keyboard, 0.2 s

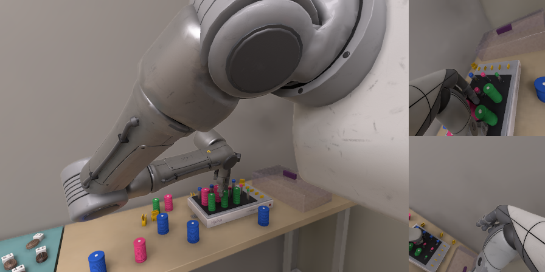R 247 -64 778, 0 100 0, -43 0 90, 104, tips 9 -10 133, 25 112 135, 7 113 135, -11 113 131. L 61 364 757, 0 100 0, -32 0 -95, 24, tips 14 -22 133, 17 -77 135, 7 -48 71, -11 -45 63. Base. Camera 466, -1 21 98, 100 2 0

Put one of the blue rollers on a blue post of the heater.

L> a6 r23 s2 z10 thumb -1 0 0 index 0 -2 1 middle 0 0 3 ring 0 1 3
